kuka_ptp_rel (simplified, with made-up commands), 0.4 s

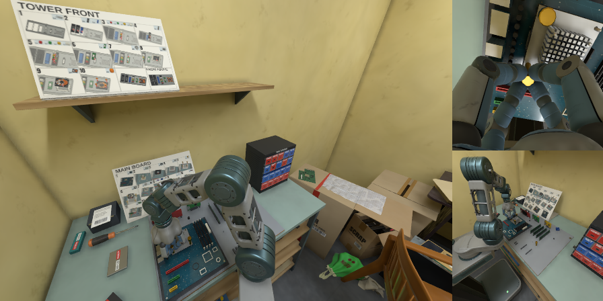R joints 34 -77 12 117 0 51 164, 442 137 84, 0 0 -100, -51 -86 0, 9, tips 0 -14 156, 15 0 156, 0 15 156, -14 0 156. Torso joints 589. Base. Camera 19 118 738, 76 -44 -48, -50 -87 0

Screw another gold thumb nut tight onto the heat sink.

PTP_REL {A1 -0.11, A2 0.14, A3 0.02, A4 0.00, A5 -0.02, A6 -0.03, A7 1.40}
GRIP(9.7)
SET_thumb({thumb_x 0.0, thumb_y -25.9, thumb_z 15.7})
SET_index({index_x 38.6, index_y 0.0, index_z 28.5})
SET_middle({middle_x 0.0, middle_y 40.5, middle_z 30.5})
SET_ring({ring_x -40.1, ring_y 0.0, ring_z 30.0})
